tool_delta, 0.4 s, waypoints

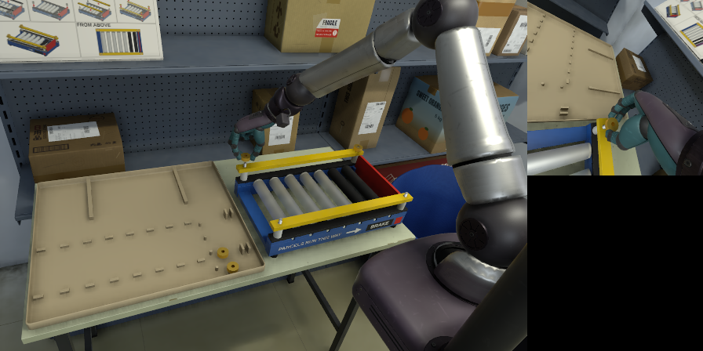R 23 563 847, 0 100 0, -99 0 16, 20, tips 15 29 125, 24 63 125, 6 65 125, -10 43 56, -22 42 51. Base. Camera 710, 8 59 80, 99 -13 0

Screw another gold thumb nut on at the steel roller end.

R503499509499500500485t501514496i499493498m500493497r500499500l500500500 B500500500
